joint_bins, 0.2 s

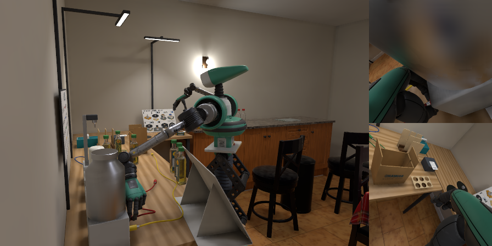R joints 110 89 -82 115 -97 80 -150, 437 -382 358, 1 0 -100, 100 -5 1, 96, tips 15 -12 123, 21 106 124, 4 106 125, -13 107 122, -28 104 102. L joints 63 95 -96 62 72 -74 119, 161 797 58, 0 2 -100, 79 -62 -1, 9, tips 13 -35 124, 28 -59 126, 8 -59 126, -10 -43 56, -22 -42 51. Torso joints 334. Base. Camera -336 1532 547, 35 -92 -15, -93 -36 1

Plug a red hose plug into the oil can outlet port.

128 126 128 128 127 129 129 255 128 128 128 128 128 128 128 128 128 128 128 128 128 128 128 127 125 127 123 130 130 126 0 128 128 128 128 128 128 128 128 128 128 128 128 128 128 128 128 128 128 128
